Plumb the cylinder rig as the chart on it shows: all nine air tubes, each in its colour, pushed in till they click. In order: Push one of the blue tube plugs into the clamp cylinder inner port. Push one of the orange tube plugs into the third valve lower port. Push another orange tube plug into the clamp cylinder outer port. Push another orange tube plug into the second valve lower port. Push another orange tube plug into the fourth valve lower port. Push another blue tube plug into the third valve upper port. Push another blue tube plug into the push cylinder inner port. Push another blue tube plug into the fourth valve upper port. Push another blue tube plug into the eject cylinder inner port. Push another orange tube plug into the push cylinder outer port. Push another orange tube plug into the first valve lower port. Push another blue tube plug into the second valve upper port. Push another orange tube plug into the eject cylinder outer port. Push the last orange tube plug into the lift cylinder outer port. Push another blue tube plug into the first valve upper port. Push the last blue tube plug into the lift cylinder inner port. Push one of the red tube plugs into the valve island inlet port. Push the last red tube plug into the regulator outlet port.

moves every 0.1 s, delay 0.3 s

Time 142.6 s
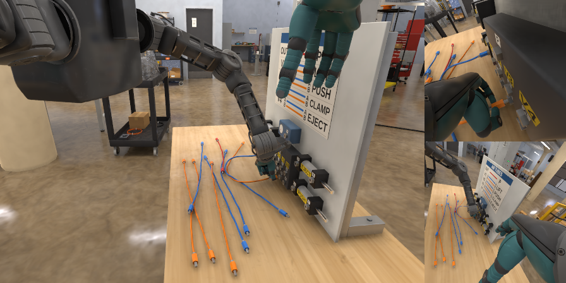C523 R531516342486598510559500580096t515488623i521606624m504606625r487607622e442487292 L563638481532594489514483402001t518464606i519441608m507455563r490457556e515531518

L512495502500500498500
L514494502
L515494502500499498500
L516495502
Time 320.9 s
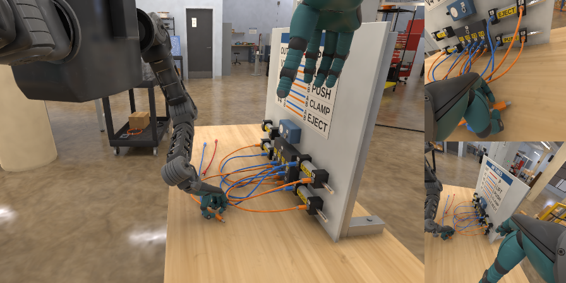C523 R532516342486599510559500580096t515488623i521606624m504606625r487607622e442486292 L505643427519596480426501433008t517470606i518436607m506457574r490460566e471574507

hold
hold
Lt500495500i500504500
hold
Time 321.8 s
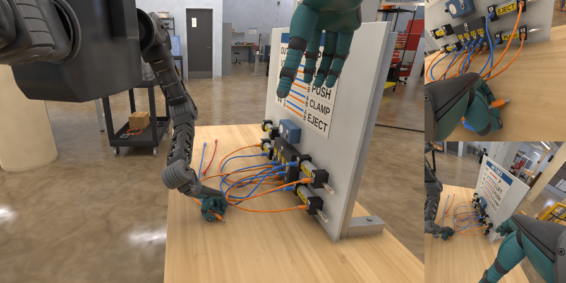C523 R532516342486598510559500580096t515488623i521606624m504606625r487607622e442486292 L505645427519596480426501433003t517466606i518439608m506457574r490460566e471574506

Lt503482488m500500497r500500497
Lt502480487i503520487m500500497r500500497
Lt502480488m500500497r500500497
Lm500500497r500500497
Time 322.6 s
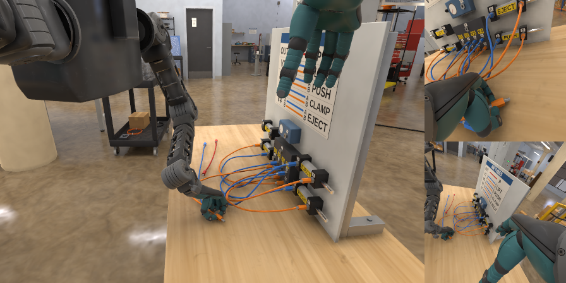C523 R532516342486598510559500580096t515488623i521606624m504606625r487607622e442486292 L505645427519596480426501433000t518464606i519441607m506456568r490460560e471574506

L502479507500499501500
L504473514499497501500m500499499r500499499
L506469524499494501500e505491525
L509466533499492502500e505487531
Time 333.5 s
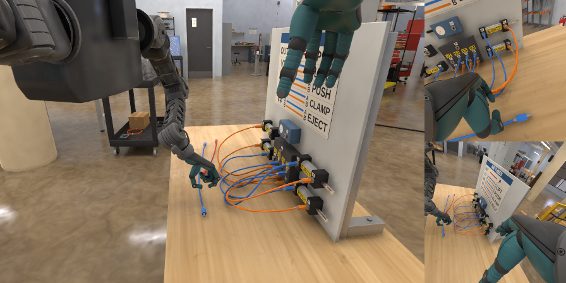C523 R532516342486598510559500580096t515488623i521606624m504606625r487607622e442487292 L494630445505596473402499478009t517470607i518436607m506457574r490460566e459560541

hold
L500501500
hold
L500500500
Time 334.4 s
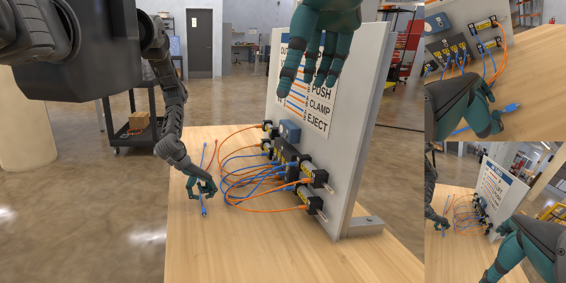C523 R532516342486598510559500580096t515488623i521606624m504606625r487607622e442486292 L492637442505596473401500483009t517470607i518436608m506457574r490460566e459563537

L500513494
L500511498
L500508500
L500505500
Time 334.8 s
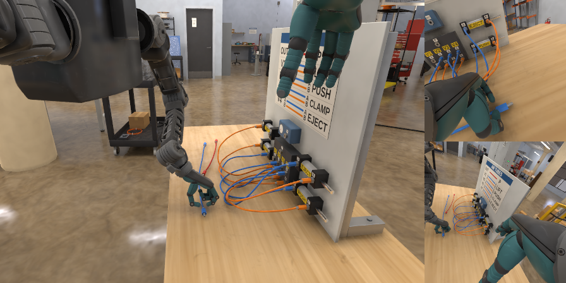C523 R532516342486598510559500580096t515488623i521606624m504606625r487607622e442486292 L493642437505596473401501487009t517470607i518436608m506457574r490460566e459566533

hold
hold
hold
Lt501495500i501505501
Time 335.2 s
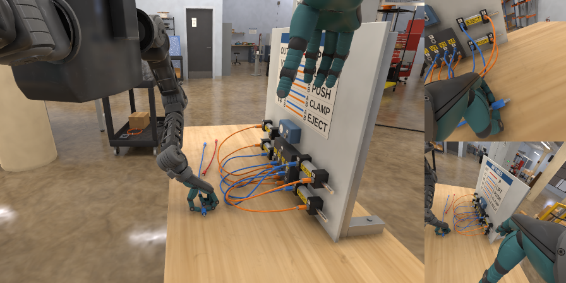C523 R532516342486598510559500580096t515488623i521606624m504606625r487607622e442486292 L493646436504596473401501487009t517470607i518436608m506457574r490460566e458568531

hold
Li500505500
Lt500499498i500504497
Lt501490494i502512493m500500498r500500498
Lt502482489i504518488m500500497r500500497
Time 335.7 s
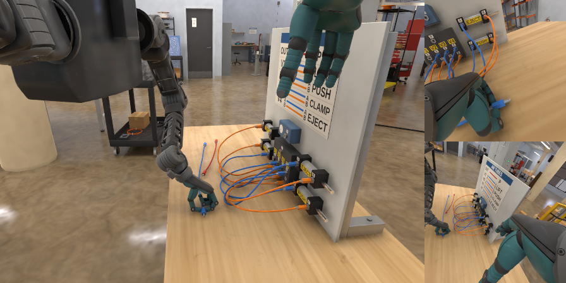C523 R532516342486598510559500580096t515488623i521606624m504606625r487607622e442486292 L493646436504596473401501487004t518467607i518439609m506457574r490460566e458568531

Lt502480488i504518488m500500497r500500497
Lt502478487i504519488m500500497r500500497
Lm500500497r500500497
Lt502479487m500500497r500500497
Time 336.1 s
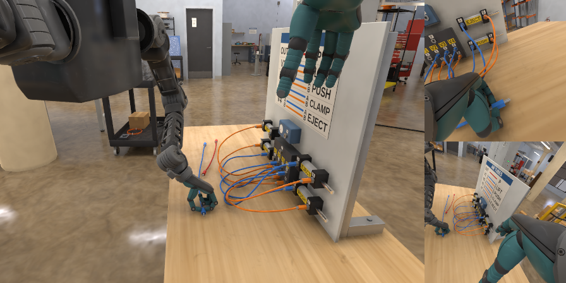C523 R532516342486598510559500580096t515488623i521606624m504606625r487607622e442486292 L493646436504596473401501487001t518466606i519442607m506457571r490460564e458568531

Li504520487m500500497r500500497
L500498500
L500494500m500500497r500499497
L502487502500499501500
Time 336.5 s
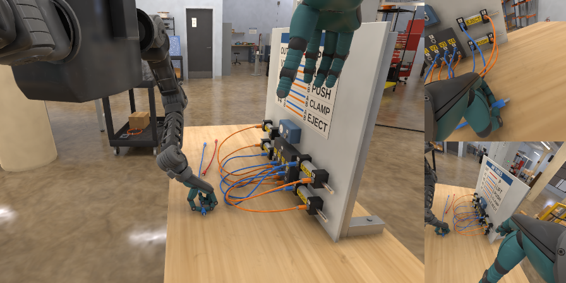C523 R532516342486598510559500580096t515488623i521606624m504606625r487607622e442486292 L493646436504596473401501487001t518465606i519442607m507457568r490460560e458567531

L505480506500496502500e506494508
L510476513500491504500t502479486i504520486m500499498r500499499
L516475522499485507500
L521476529498480509500
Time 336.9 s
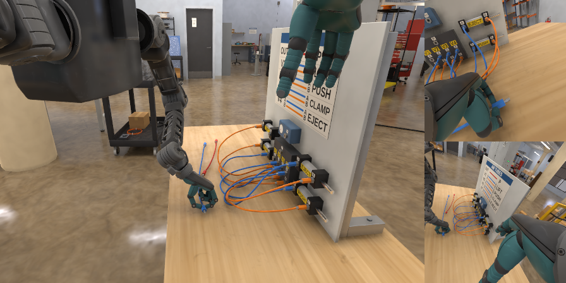C523 R531516342486598510559500580096t515488623i521606624m504606625r487607622e442486292 L494642437504596473401500485001t518465606i519442608m507457565r490459557e459567532

L524477534497478510500
L526479535496477510500e506483518
L526482535495476510500e507483517
L526487535495475509500e505483516
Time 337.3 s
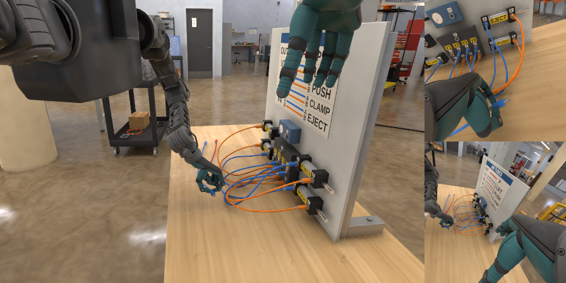C523 R532516342486598510559500580096t515488623i521606624m504606625r487607622e442487292 L501631447500596471408489462001t518465606i519442608m507456563r490458556e460562538

L526491535494475509500
L526494535493476508500
L526495536492476507500
L526496536491476506500
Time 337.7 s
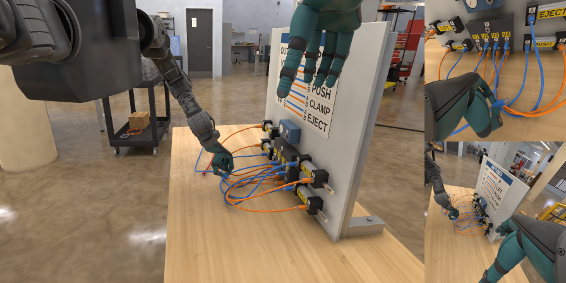C523 R532516342486598510559500580096t515488623i521606624m504606625r487607622e442486292 L512624462499593463431473433001t518465606i519442608m507456563r490458556e463555546

L526497536491476505500
L526499535491476505500e501482513
L526502535490476504500
L526504535490476502500
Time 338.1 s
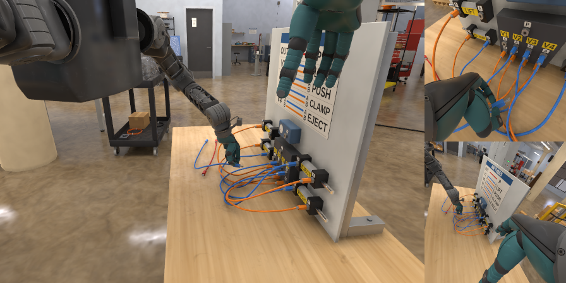C523 R532516342486598510559500580096t515488623i521606624m504606625r487607622e442486292 L524622477505587451462457418001t518465606i519442608m507456563r490458556e462547552

L525505533490477501500
L526506528492481501500
L526507522494486500500
L526508514496492500500
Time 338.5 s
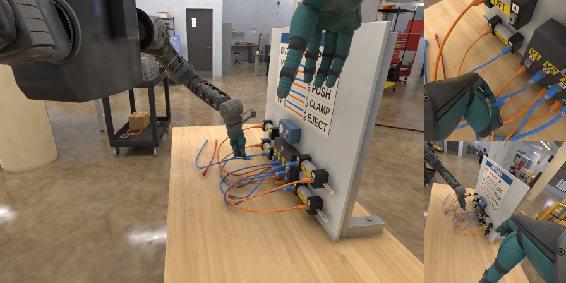C523 R532516342486598510559500580096t515488623i521606624m504606625r487607622e442486292 L536623492521580443495443418001t518465606i519442608m507456563r490458556e462541557

L524509507
L521508503500499500500
L514506501
L508503501
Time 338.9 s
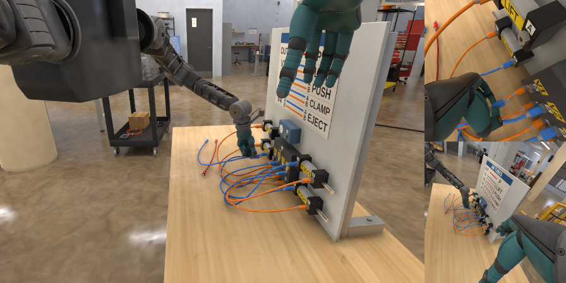C523 R531516342486598510559500580096t515488623i521606624m504606625r487607622e442486292 L547626501530575441509436424001t518465606i519442608m507456563r490458556e462542556

hold
hold
hold
L504500501500501500500
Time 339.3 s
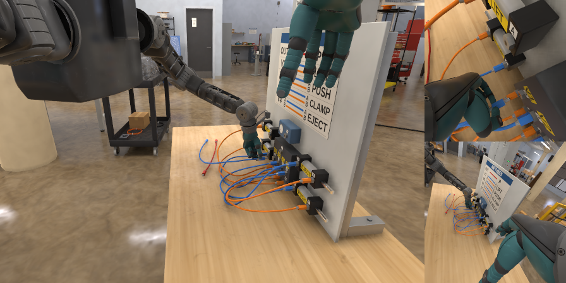C523 R532516342486598510559500580096t515488623i521606624m504606625r487607622e442486292 L553628501531575441510436424001t518465606i519442608m507456563r490458556e465547552

L509500501500503500500
L512500500
L511500500499502500500
L508500501
L507500502
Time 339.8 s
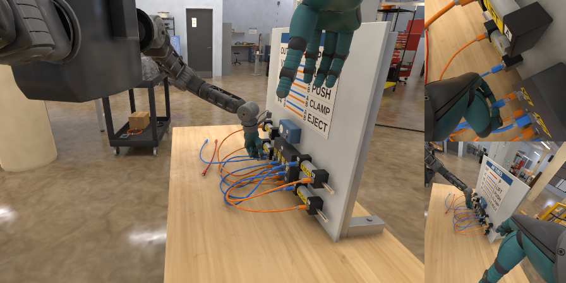C523 R532516342486598510559500580096t515488623i521606624m504606625r487607622e442486292 L554628502529575441508436423001t518465606i519442608m507456563r490458556e466547551

L506500501
L504499500
L503499501
hold
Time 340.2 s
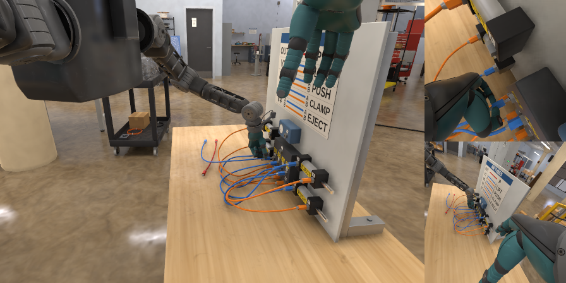C523 R532516342486598510559500580096t515488623i521606624m504606625r487607622e442486292 L558628502528575440507436424001t518465606i519442608m507456563r490458556e468548550

hold
hold
hold
hold
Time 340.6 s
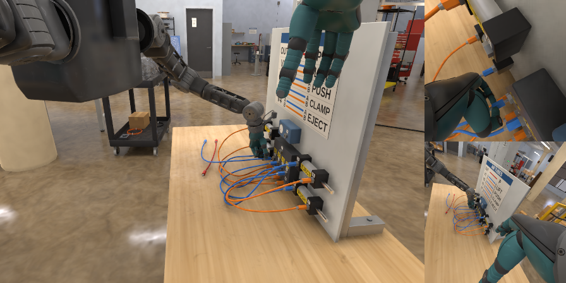C523 R531516342486598510559500580096t515488623i521606624m504606625r487607622e442486292 L559628502528575440507436424001t518465606i519442608m507456563r490458556e469549549

hold
L504498501500499500500
L506497501
L508496501500499499500
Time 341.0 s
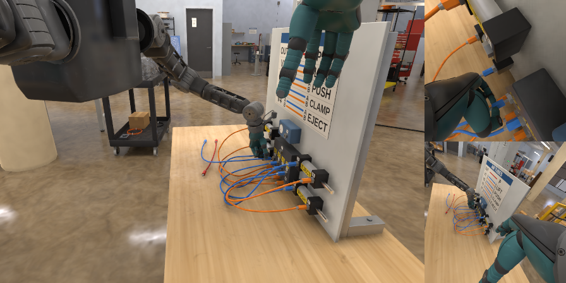C523 R531516342486598510559500580096t515488623i521606624m504606625r487607622e442486292 L559628502528575440507436424001t518465606i519442608m507456563r490458556e469549549

L510495502e505498500
L511494502500499498500
L513493502
L515493502
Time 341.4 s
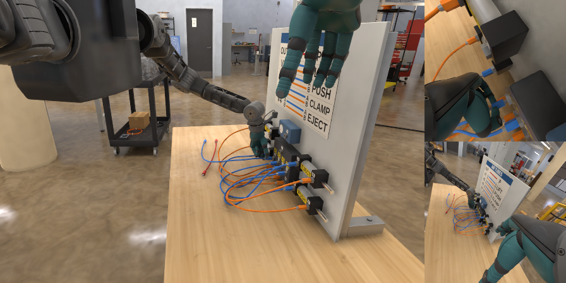C523 R531516342486598510559500580096t515488623i521606624m504606625r487607622e442486292 L560627502529575440508436424001t518465606i518442608m507456563r490458556e469549549

L517493502i505521484m500499500r500499500
L517493502500500497500
L517493503
L517493503
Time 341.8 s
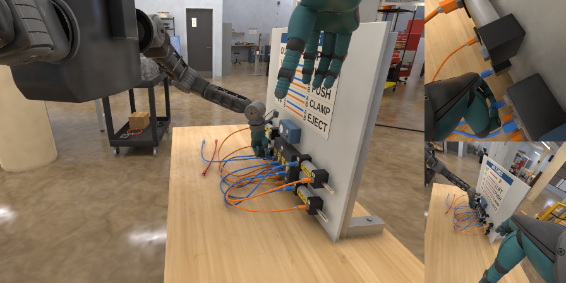C523 R531516342486598510559500580096t515488623i521606624m504606625r487607622e442486292 L561627502529575440508436424001t515464606i518441609m507456563r490458556e471549549

L516493502
L510495501500500499500
L503499499500501501500
L498501499
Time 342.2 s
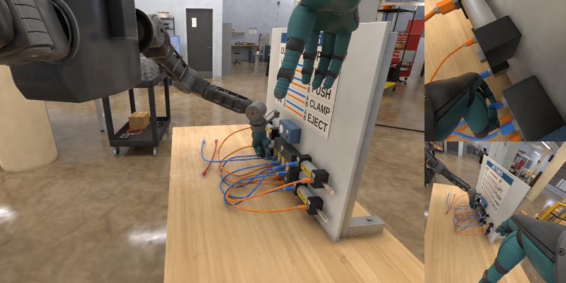C523 R531516342486598510559500580096t515488623i521606624m504606625r487607622e442486292 L563627503530575440508436424001t513465606i518441609m507455563r490457556e471549548

L495503498500501501500
L495503498
hold
hold
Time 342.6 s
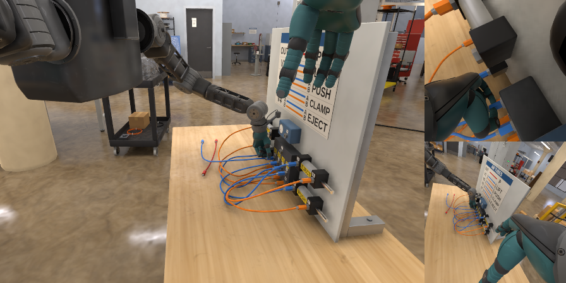C523 R532516342486598510559500580096t515488623i521606624m504606625r487607622e442486292 L563628502529575440508436423001t514465606i518441609m507455563r490457556e471549548

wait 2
Lt504483490i504517488
Lt501493496i501507496
Lt500501500i500499500
Lt500503500i500497500
Lt500505500i500495500
